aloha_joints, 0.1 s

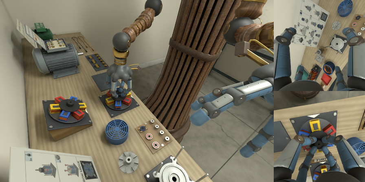R joints -3 5 -22 79 2 -75 -4, 563 -32 76, 13 7 -99, 87 47 15, 33, tips 0 -26 180, 26 0 179, 1 26 178, -25 0 178. L joints 15 4 20 111 28 -88 26, 633 455 356, 61 -17 -77, -50 -84 -20, 195, tips 0 110 179, 110 0 179, 0 -110 179, -110 0 179. Torso joints 707. Base. Camera 877 418 590, -53 -52 -67, -75 66 8
[0.265, 0.063, 0.355, 1.946, 0.497, -1.539, 0.448, 1.00, 0.000, 0.110, 0.179, 0.110, 0.000, 0.179, 0.000, -0.110, 0.179, -0.110, 0.000, 0.179, -0.057, 0.084, -0.378, 1.386, 0.042, -1.317, -0.062, 0.17, 0.000, -0.026, 0.180, 0.026, 0.000, 0.179, 0.001, 0.026, 0.178, -0.025, 0.000, 0.178, 0.707, 0.000, 0.000, 0.000]

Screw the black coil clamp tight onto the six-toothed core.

[0.265, 0.064, 0.354, 1.944, 0.495, -1.538, 0.448, 1.00, 0.000, 0.110, 0.179, 0.110, 0.000, 0.179, 0.000, -0.110, 0.179, -0.110, 0.000, 0.179, -0.049, 0.057, -0.374, 1.408, 0.038, -1.259, -0.077, 0.32, 0.000, -0.046, 0.178, 0.042, 0.000, 0.179, 0.000, 0.043, 0.179, -0.042, 0.000, 0.179, 0.706, 0.000, 0.000, 0.000]
